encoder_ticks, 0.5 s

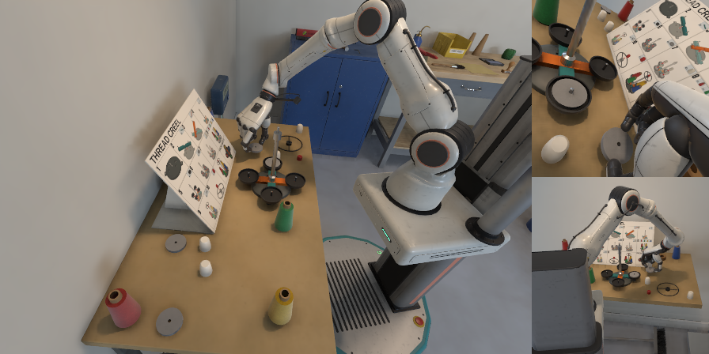R joints 58 43 89 23 72 -143, 471 -409 40, 0 0 -100, 77 64 0, 31, tips 22 30 161, 22 102 162, 9 63 96, -14 57 86, -30 57 77. Torso joints 508. Base. Camera 634 458 666, -18 -72 -66, -98 18 8
2705,2540,3060,2308,2868,417,31,22,30,161,22,102,162,9,63,96,-14,57,86,-30,57,77,508,0,0,2048

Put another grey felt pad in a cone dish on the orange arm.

2581,2394,3244,2405,2760,495,16,22,33,160,23,100,162,9,63,96,-14,58,85,-29,57,77,508,0,0,2048
